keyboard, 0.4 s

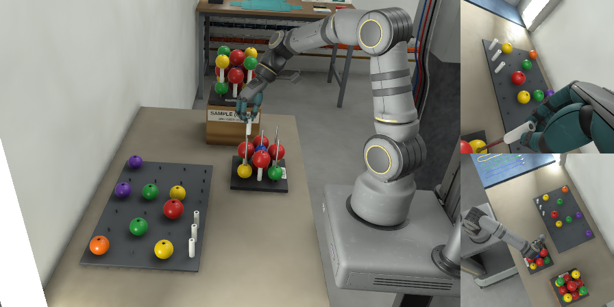R 74 529 1041, 0 100 0, -84 0 -54, 5, tips 12 30 104, 17 50 106, 4 44 105. Base. Camera 747, 2 53 85, 100 -4 0

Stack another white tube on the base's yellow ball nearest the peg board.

> f11 w1 k1 j1 x5 thumb 0 -1 1
